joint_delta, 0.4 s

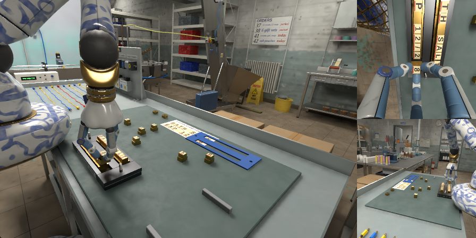R joints 2 43 -65 130 56 53 -80, 260 -258 83, -1 12 -99, 89 -45 -6, 15, tips 0 -17 146, 14 8 146, -11 6 145. Torso joints 588. Base. Camera 123 -698 346, 61 71 -35, 76 -64 4

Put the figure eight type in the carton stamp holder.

R520515521502530496478486t500508496i492492495m504496498 B500500500
